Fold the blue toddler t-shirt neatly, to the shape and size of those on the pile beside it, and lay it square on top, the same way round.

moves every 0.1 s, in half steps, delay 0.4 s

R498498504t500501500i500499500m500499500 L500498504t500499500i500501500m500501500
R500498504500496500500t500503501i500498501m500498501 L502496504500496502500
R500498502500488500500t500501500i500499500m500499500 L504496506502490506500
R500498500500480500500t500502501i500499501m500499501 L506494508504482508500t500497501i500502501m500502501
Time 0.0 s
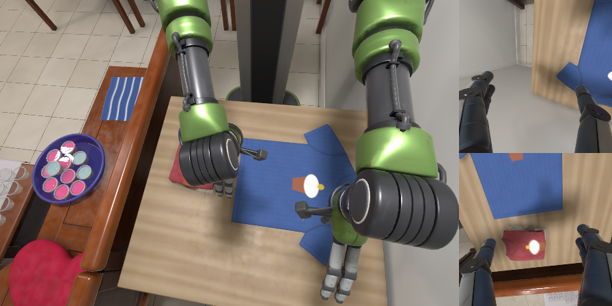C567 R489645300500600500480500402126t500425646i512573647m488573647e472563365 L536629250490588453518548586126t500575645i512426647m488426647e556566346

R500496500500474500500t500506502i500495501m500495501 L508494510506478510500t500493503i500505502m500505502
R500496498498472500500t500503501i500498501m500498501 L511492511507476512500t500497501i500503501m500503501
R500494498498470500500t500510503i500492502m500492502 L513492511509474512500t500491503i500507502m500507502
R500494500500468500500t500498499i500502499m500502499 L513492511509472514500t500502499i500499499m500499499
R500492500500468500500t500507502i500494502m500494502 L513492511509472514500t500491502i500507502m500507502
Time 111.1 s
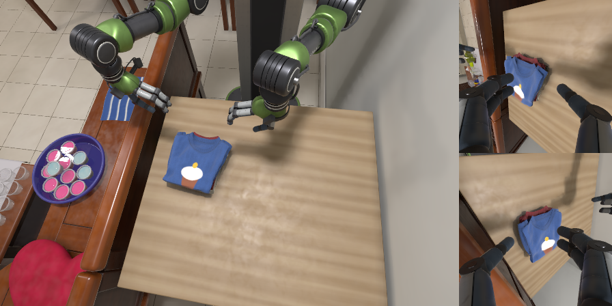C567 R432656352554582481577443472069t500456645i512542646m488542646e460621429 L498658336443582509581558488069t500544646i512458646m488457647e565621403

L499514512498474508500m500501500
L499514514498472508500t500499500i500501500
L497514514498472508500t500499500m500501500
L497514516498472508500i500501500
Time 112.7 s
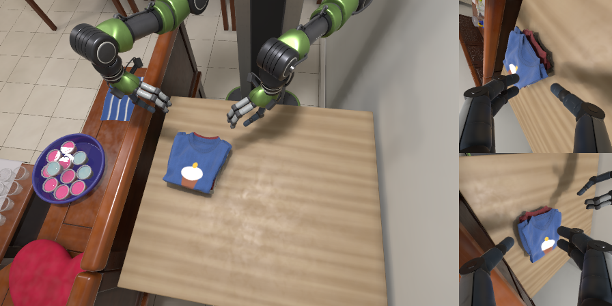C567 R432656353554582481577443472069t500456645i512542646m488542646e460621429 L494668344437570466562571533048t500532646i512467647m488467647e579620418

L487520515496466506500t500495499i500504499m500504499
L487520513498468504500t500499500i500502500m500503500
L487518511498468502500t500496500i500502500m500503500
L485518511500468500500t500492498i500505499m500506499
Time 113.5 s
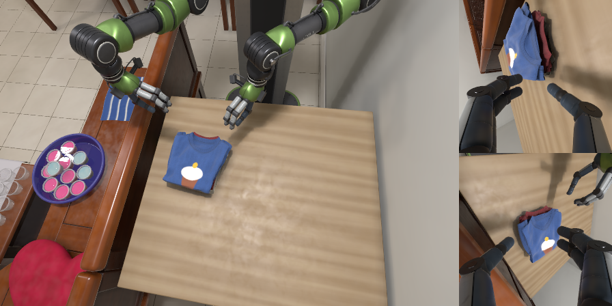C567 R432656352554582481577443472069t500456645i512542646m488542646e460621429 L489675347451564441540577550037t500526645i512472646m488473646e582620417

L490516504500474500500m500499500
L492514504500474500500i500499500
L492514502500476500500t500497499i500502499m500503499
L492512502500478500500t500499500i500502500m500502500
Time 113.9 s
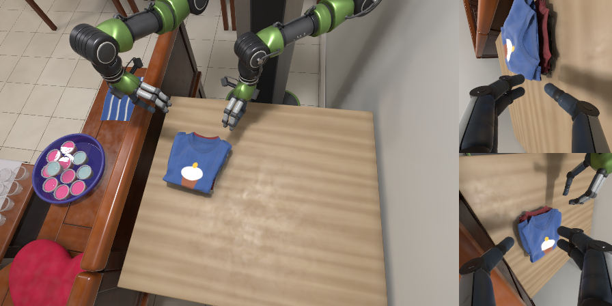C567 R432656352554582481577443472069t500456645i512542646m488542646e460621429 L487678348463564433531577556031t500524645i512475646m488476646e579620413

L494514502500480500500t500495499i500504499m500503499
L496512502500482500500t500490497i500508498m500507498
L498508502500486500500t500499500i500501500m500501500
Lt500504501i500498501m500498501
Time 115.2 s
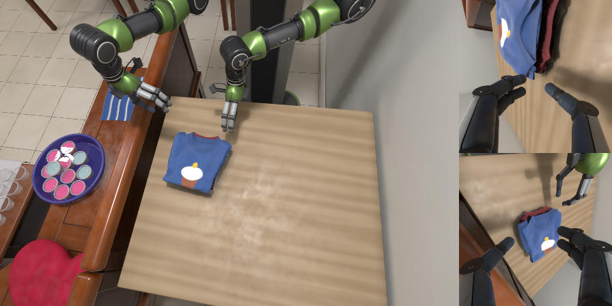C567 R432656353554582481577443472069t500456645i512542646m488542646e460621429 L485683348480564426516577562029t500524645i512477646m488478646e572621410

L494510490
L494510490
L493510488
L493508486
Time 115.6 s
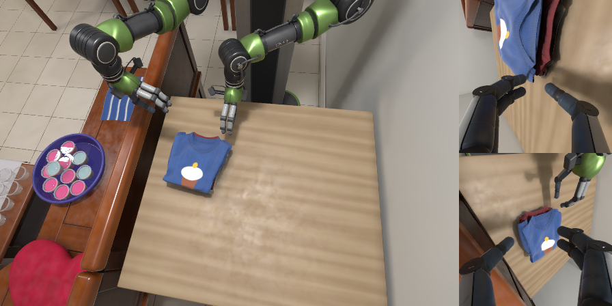C567 R432656352554582481577443472069t500456645i512542646m488542646e460621429 L484685346480564426516577562029t500524645i512477646m488478646e570621409

L493506486
L493506486
L495504486
L495502484
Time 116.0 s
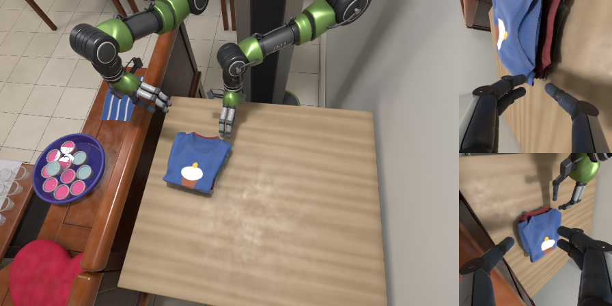C567 R432656352554582481577443472069t500456645i512542646m488542646e460621429 L483686344481564426516577562029t500524645i512477646m488478646e568621408

L497502482
L495500482
L497500482
L497500484
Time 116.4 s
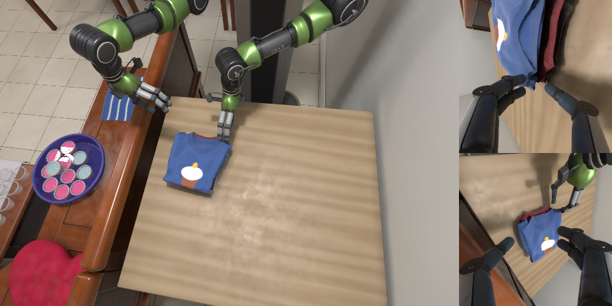C567 R432656352554582481577443472069t500456645i512542646m488542646e460621429 L481688341480564426516577562029t500524645i512477646m488478646e566621407

L497500484
L497500486
L497496488
L498494490
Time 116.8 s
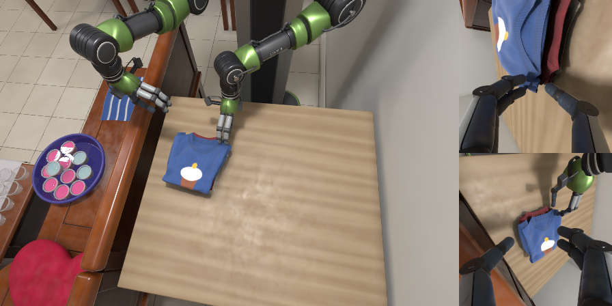C567 R432656352554582481577443472069t500456645i512542646m488542646e460621429 L481688338480564426516577562029t500524645i512477646m488478646e564621406

L500490492
L500490494
hold
L502494500
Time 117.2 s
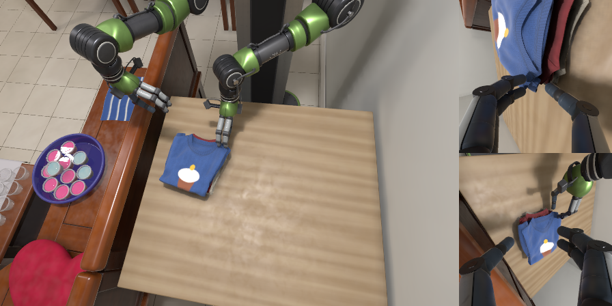C567 R432656352554582481577443472069t500456645i512542646m488542646e460621429 L480688336480564426516577562029t500524645i512477646m488478646e563621405

hold
hold
hold
L502498498510504498500
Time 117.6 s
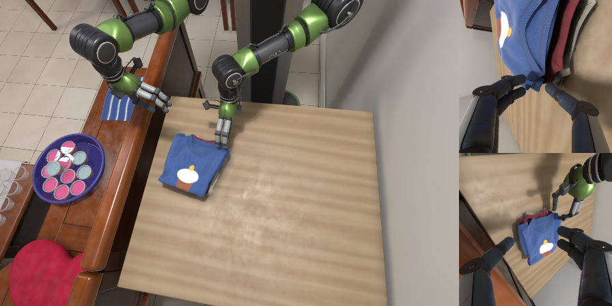C567 R432656352554582481577443472069t500456645i512542646m488542646e460621429 L480686335480564426516577562029t500524645i512477646m488478646e563621405

L500498496520506495500
L500498492530506493500
L498500492536504490500
L498502492539502488500
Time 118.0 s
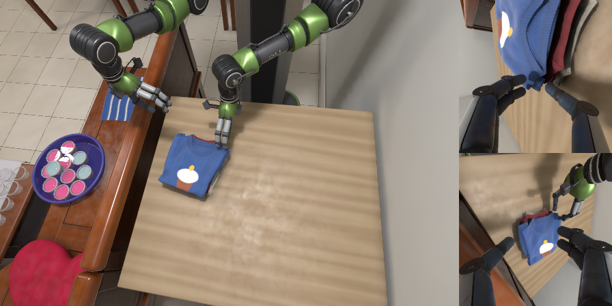C567 R432656353554582481577443472069t500456645i512542646m488542646e460621429 L480686335480566428517575564029t500524645i512477646m488477646e563621405

L496502494541500488500
L498504494541500488500
L498502494541500488500
L498502494537500488500
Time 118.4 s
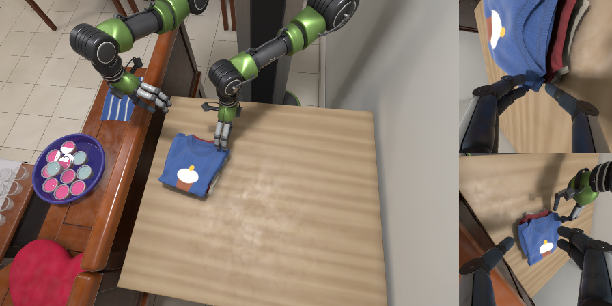C567 R432656352554582481577443472069t500456645i512542646m488542646e460621429 L480687334482578440522562575029t500524645i512477646m488477646e557620401

L498502494533500488500
L498502496528500491500
L500502496522500493500
L500500498516500495500
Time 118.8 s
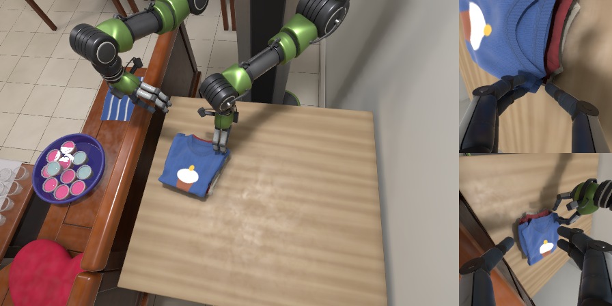C567 R432656352554582481577443472069t500456645i512542646m488542646e460621429 L479688333488591460526542587029t500524645i512477646m488477646e549617393

L502500500510500498500
hold
hold
Lm500499501
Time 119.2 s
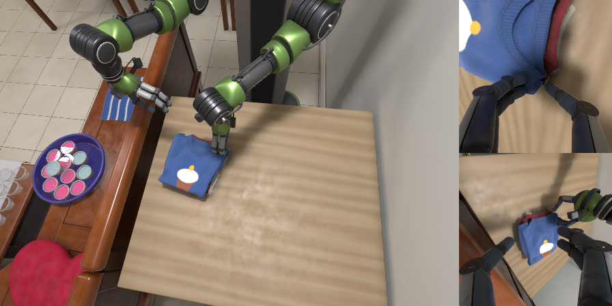C567 R432656352554582481577443472069t500456645i512542646m488542646e460621429 L479688333492596473527528592029t500524645i512477646m488477646e543615387

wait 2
L500500500t500498500i500502500m500503500
L500500498t500496499i500503500m500505499
L498500498t500497500
L498500498t500495499i500504499m500505499
L498502498t500487496i500510497m500511497
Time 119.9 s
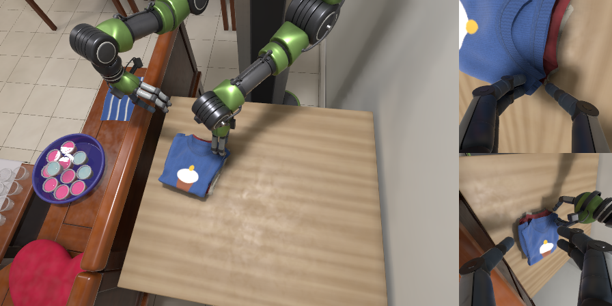C567 R432656353554582481577443472069t500456645i512542646m488542646e460621429 L479689333492597475527526593029t500524645i512477646m488477647e543614386

L500502496t500497500i500504500m500504500
L500502496t500504501i500502501
L500502496t500499500i500501500m500502500
L502506498t500486495i500510497m500511496
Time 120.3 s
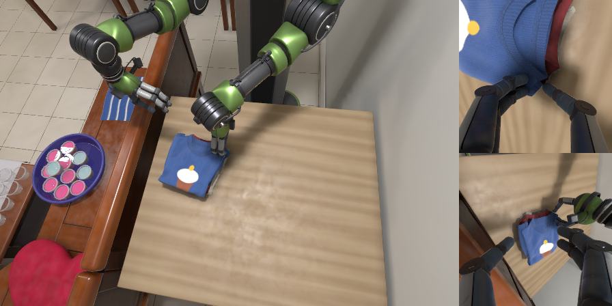C567 R432656352554582481577443472069t500456645i512542646m488542646e460621429 L478689332492597475527526593017t500517644i512482645m488483646e542614385

L502510498t500476488i500517492m500519491
L502508498t500478488i500518492m500518492
L502504496t500484491i500515494m500516493
hold
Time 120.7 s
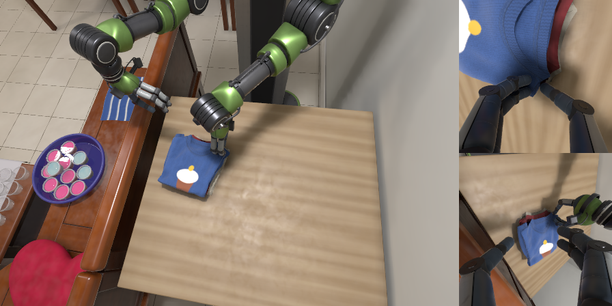C567 R432656353554582481577443472069t500456645i512542646m488542646e460621429 L478689331492597475527526593007t500512643i512487645m488488645e541614385

hold
hold
L502502502i500514494
L502498502
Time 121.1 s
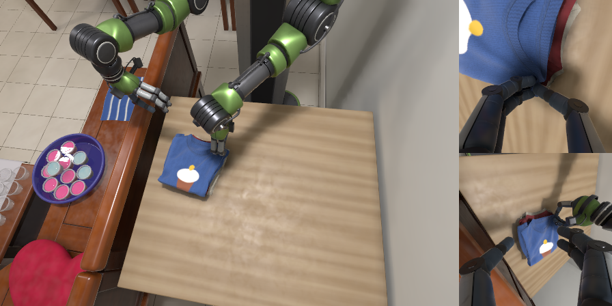C567 R432656353554582481577443472069t500456645i512542646m488542646e460621429 L478689330492596475527527592000t500505640i512492643m488493643e541613384

L500496504
L500494504
L498492506t500484491
L496492506
L494494508i500515494m500514494
L492494508
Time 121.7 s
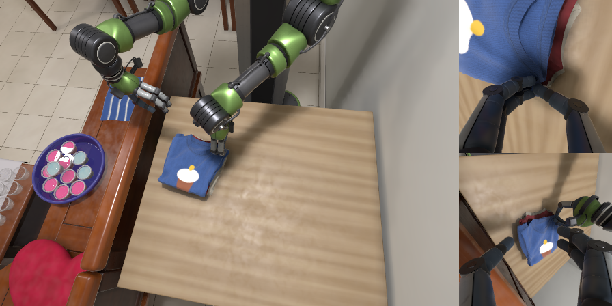C567 R432656352554582481577443472069t500456645i512542646m488542646e460621429 L477689331492596475527526593000t500505640i512492643m488494643e541613384

L490494508t500484491
L488496509t500483491i500515493m500514493
L488496509m500514493
L490498506
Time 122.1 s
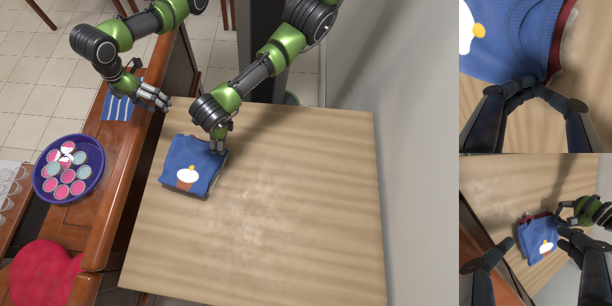C567 R432656352554582481577443472069t500456645i512542646m488542646e460621429 L477688331492597475527526593000t500505640i512492643m488495643e540613384

L490498506i500516493m500515493
L490500506t500483490
L490500508
L492498506t500482490m500515492
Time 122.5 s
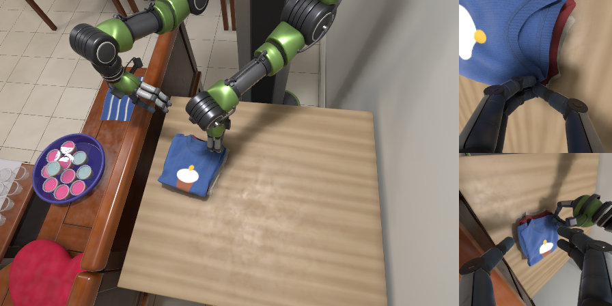C567 R432656352554582481577443472069t500456645i512542646m488542646e460621429 L475688332492597475527526593000t500504641i512492644m488495644e539613384

L492498506
L494498504
Li500517492
hold
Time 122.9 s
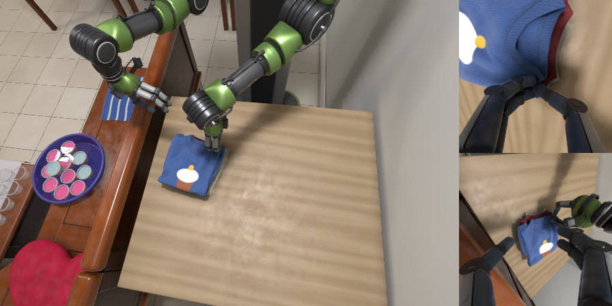C567 R432656352554582481577443472069t500456645i512542646m488542646e460621429 L473688333492597475527526593000t500505641i512492644m488495644e538612384

hold
hold
hold
hold
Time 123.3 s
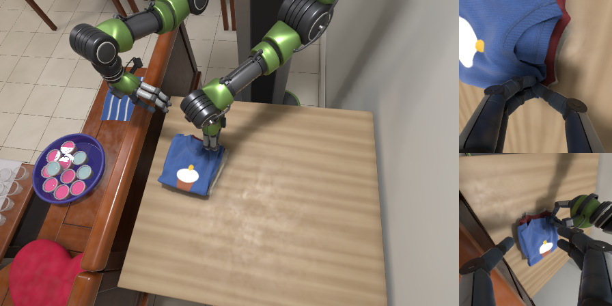C567 R432656352554582481577443472069t500456645i512542646m488542646e460621429 L472688334492597475527526593000t500504641i512492644m488495644e538612384

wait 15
L498500502
L496502502
L494506504
L496508504
hold
L498504502
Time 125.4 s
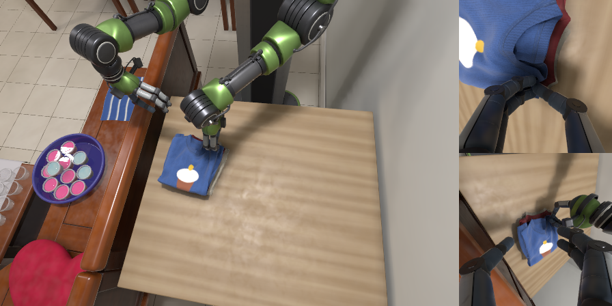C567 R432656352554582481577443472069t500456645i512542646m488542646e460621429 L471688334492597475527526593000t500504641i512492644m488495644e537612384

L498498498t500488494i500511495m500509495
L498494496496500502500t500502501i500501500m500498500
L500492498492500502500t500513504i500491502m500488502
L502492504486500505500t500513504i500492502m500489502
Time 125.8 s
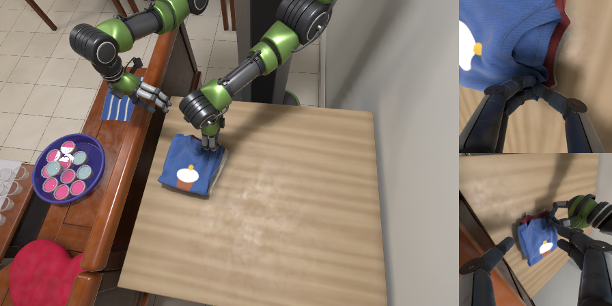C567 R432656353554582481577443472069t500456645i512542646m488542646e460621429 L471689334492596475527526593000t500504641i512492644m488495644e537612384

L502492510482500505500t500517504i500487502m500485503
L505490512478500507500t500507502i500494501m500493502
L505490514476500507500t500507500i500493500m500493500
L505486516476500507500t500503500m500496500
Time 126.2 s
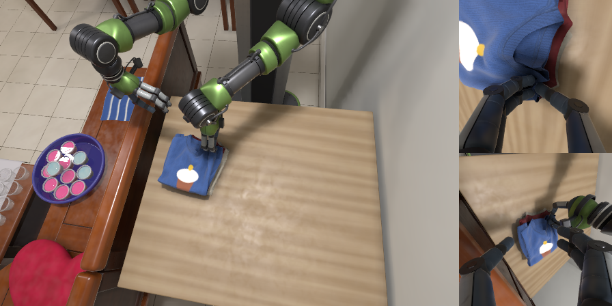C567 R432656352554582481577443472069t500456645i512542646m488542646e460621429 L470688334491596472527530592009t500514644i512487646m488487645e538612385

L505486520476500507500
L509484522476500507500
L511480525476500507500
L513474525476500507500
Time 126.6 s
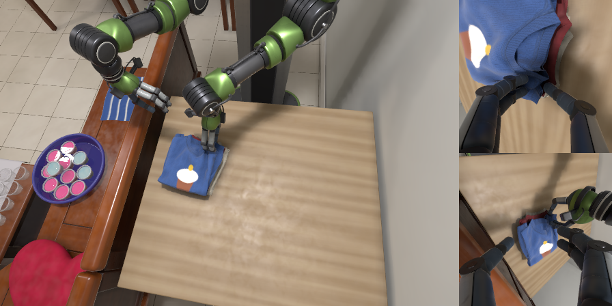C567 R432656353554582481577443472069t500456645i512542646m488542646e460621429 L470686335488591460526542587028t500523646i512478647m488478647e543616391

L515468525478500507500
L517464523480500507500
L517462519482500507500
L517462513486500505500
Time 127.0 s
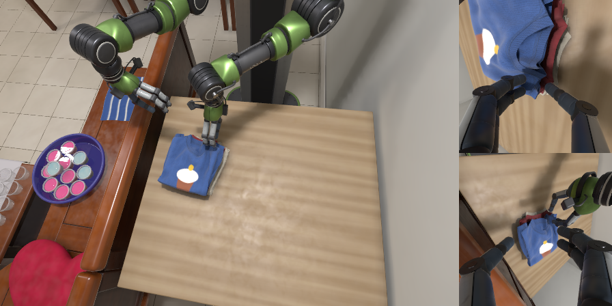C567 R432656352554582481577442472069t500456645i512542646m488542646e460621429 L471683339485584448524554581030t500524646i512477646m488477647e550618397

L514466509488500505500
L512470505492500502500
hold
hold
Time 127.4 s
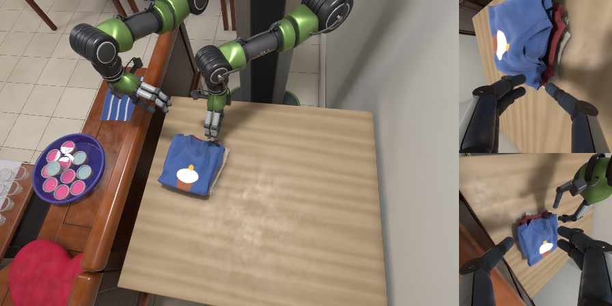C567 R432656353554582481577443472069t500456645i512542646m488542646e460621429 L474676342482578440522563574030t500524646i512477646m488477647e556620402

L502496502
hold
hold
R502502500t500499500i500501500m500501500 L504496502498506500500t500501500m500499500
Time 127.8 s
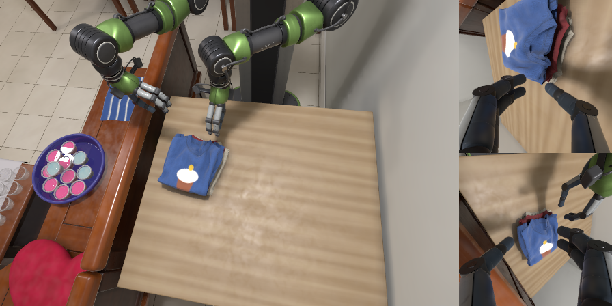C567 R432656352554582481577443472069t500456645i512542646m488542646e460621429 L475673342481576438521565573030t500524646i512477646m488477647e559620403

R504504498500500502500 L504492502498512500500i500499500
R504508494t500499500 L508490500496518500500
R506510492t500499500i500501500m500501500 L508488500496520502500t500502500i500498500m500498500
R506512492t500499500 L510488500496522502500
R505512490500500502500t500498500i500502500m500502500 L510486500498522502500t500502500i500498500m500498500
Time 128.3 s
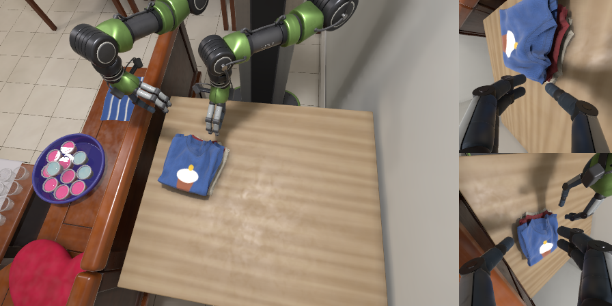C567 R432656352554582481577443472070t500456645i512543646m488543646e460621429 L475673342479575438524566571031t500525646i512476646m488476647e559620404

R505512490t500499500 L512486499498524502500i500498500m500498500
R505514488t500499500 L514486499496526502500t500502500i500497500m500498500
R505516488502498502500t500499500i500501500 L516488499496528502500i500498500
R507516488i500501500m500501500 L516486497496528502500t500503500i500498500m500498500
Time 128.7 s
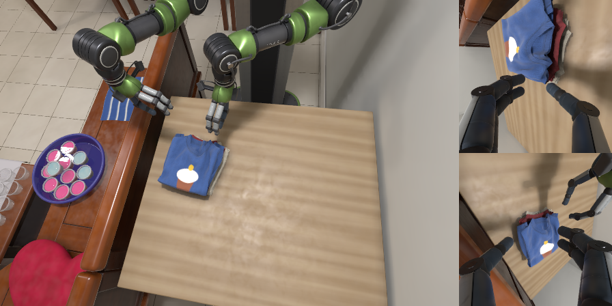C567 R432658350553582481578443472072t500455645i512544646m488544646e459621429 L476671342470574440532567567035t500527646i512474647m488474647e562621405

R507516486t500499500 L518486497498530500500
R507518486500500502500t500498500i500502500m500502500 L518484497498530500500t500503500i500497500m500497500
R507518484 L520484497498532502500i500498500
R507518484500500502500i500502500m500502500 L520486497498532502500t500502500i500497500m500497500
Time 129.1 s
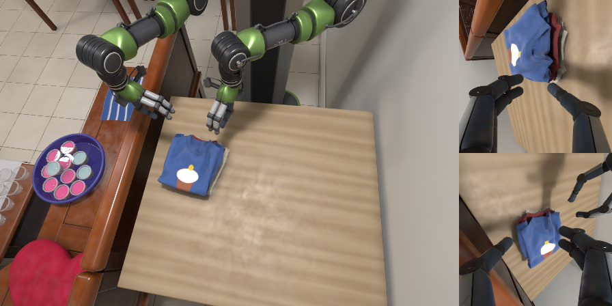C567 R433661348553583482578444473074t500454645i512545646m488545646e459621427 L478669341460573444541569560040t500529646i512472647m488472647e566621407

R507520484500500502500 L522486497498532502500
R507520482500500504500t500499500 L522484495498534500500t500503500i500497500m500497500
R509522482i500501500m500501500 L524486495500534500500
R509522482t500498500i500502500m500502500 L524486495500534498500t500503500i500497500m500497500
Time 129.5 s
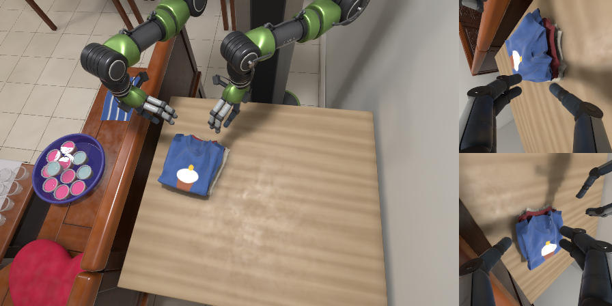C567 R434664345552584483579445472077t500452645i512547646m488547646e458621426 L481666341450572451551570551045t500532646i512469647m488469647e569621409

R509524484500498502500 L524486495502534498500
R507524484t500498500i500502500m500502500 L524486495502534498500t500503500i500497500m500497500
R507524484500500502500 L524486495502534498500
R507522484500500502500 L526488495502534496500t500503500i500497500m500497500
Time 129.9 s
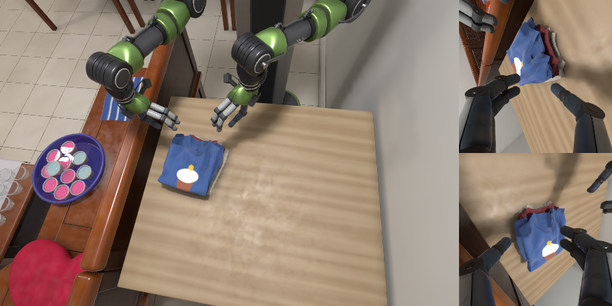C567 R435668342551584483580446472079t500451645i512548647m488548646e458621425 L484664340443572460559570542050t500534646i512467647m488467647e571621411

R507522486t500499500i500501500m500501500 L524488493500534494500i500498500
R507522486500500502500t500499500 L524488493502532494500t500502500i500497500m500497500
R507524486500500504500t500499500i500501500m500501500 L522488495502532494500i500498500
R507524488t500498500i500502500m500502500 L522488495502530494500t500502500i500497500m500498500
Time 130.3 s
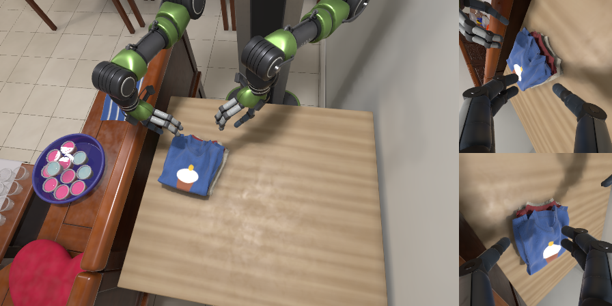C567 R436672339550585483580447473082t500450645i512549647m488549646e457621423 L488662340437573473567568530055t500537646i512464647m488464647e571621411

R505524490 L522490495500530494500i500498500
R505522490 L520490493500530492500t500503500i500498500m500498500
R504522492500500502500 L520492493500530492500
R506520492t500499500i500501500m500501500 L518492493502528492500i500498500m500497500
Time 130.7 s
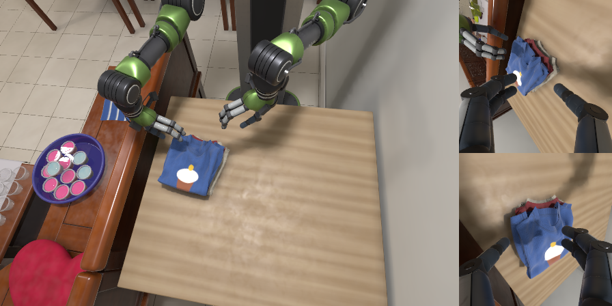C567 R437676337549586484581448473084t500449646i512550647m488550647e457620421 L491661339436575486573566518060t500539646i512462647m488462647e569621409

R504520494 L518492495502526492500
R504518494500498502500t500499500i500502500m500501500 L516492495500524492500t500502500i500498500m500498500
R504518496i500501500m500501500 L514494497500524492500
R504518498t500499500i500501500 L512494497500522494500i500498500m500498500
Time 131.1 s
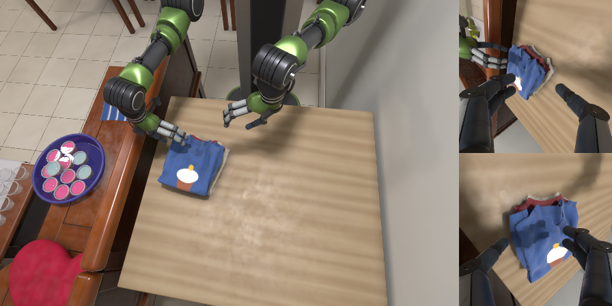C567 R438680335548586484582449473087t500447646i512551647m488551647e456620420 L494659338437578497578563505064t500542646i512460647m488460647e567621406

R504518500500500502500m500501500 L512494495500522494500
R502514498 L512494497500518494500
R502508500 L508496498500512496500
hold
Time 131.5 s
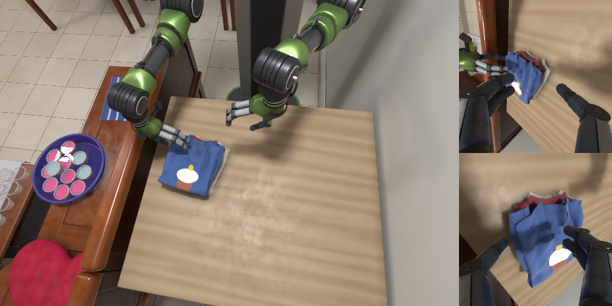C567 R438683334548586485582450473088t500447646i512552647m488552647e456620419 L497658337441581505580559494067t500543646i512458646m488458647e565621404

hold
R500500502
hold
hold
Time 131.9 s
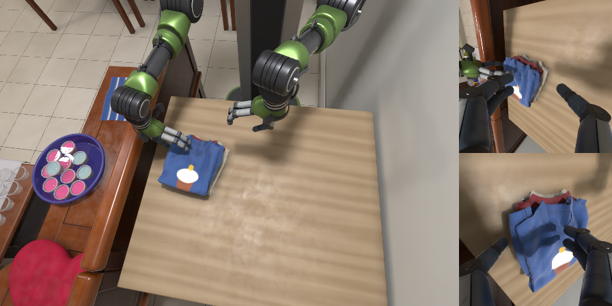C567 R439685334547587485582450473089t500446646i512552647m488552647e456620418 L498658336444582510581557487069t500543646i512457646m488457647e564621402

R508498500
R514498497
R520498497
R520498497
R518496497
R516494497
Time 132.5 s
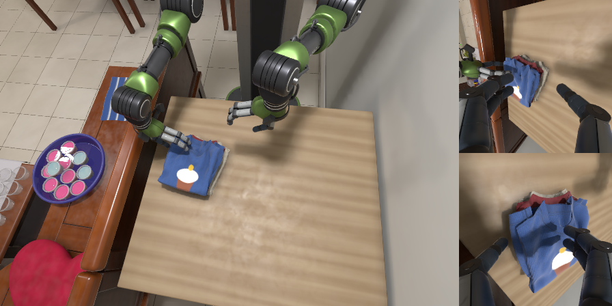C567 R439685333547587485582450473089t500446646i512552647m488552647e456620419 L498658336444582510581557487069t500543646i512457646m488457647e564621402

R516494497
R516492497
R516492497
R514492497
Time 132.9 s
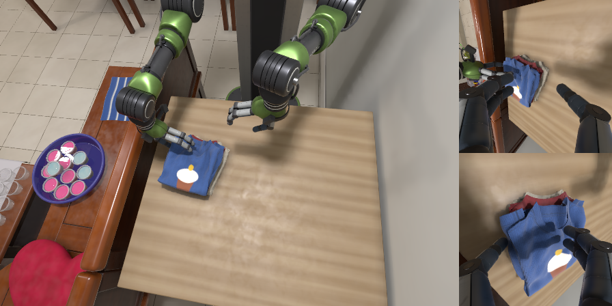C567 R442685333547587485582450473089t500446646i512552647m488552647e457620419 L498658336444582510581557487069t500543646i512457646m488457647e564621402

R514492497
R512494497
R514494497
R512496497
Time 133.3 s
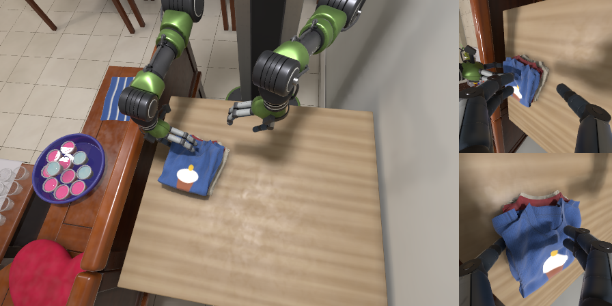C567 R445684332547587485583450473089t500446646i512552647m488552647e457620419 L498658336444582510581557487069t500543646i512457646m488457647e564621402

R510496498
hold
hold
hold
